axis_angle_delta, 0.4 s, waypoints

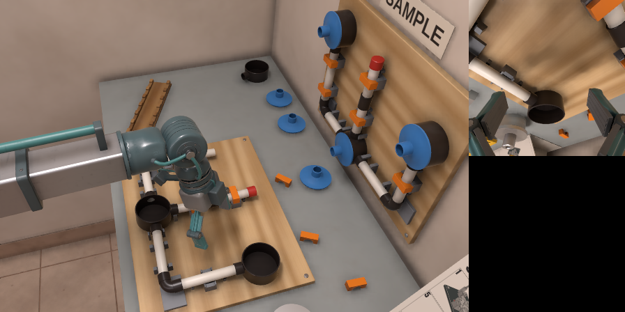R 787 21 945, 18 -16 -97, 66 76 -1, 96. Base. Camera 682 -455 1662, 20 66 -72, 96 -28 1

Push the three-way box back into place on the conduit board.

position: -11.5 11.0 -1.4; rotation: 0.57 0.78 -0.24 18.5; gripper: 9.6
base: 0.0 0.0 0.0
